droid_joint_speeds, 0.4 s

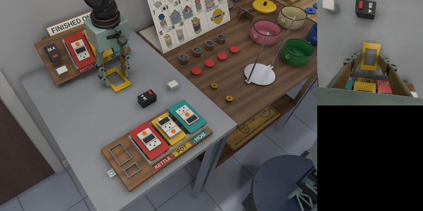R joints 57 57 82 1 41 33, 532 -763 29, 1 0 -100, 100 0 1, 68. Torso joints 146. Base. Camera 829 -112 747, -38 -48 -79, -80 61 1

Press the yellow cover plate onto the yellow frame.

[-0.06, -0.21, 0.27, 0.00, -0.06, 0.07, 0.66, 0.000, 0.000, 0.000, 0.000]
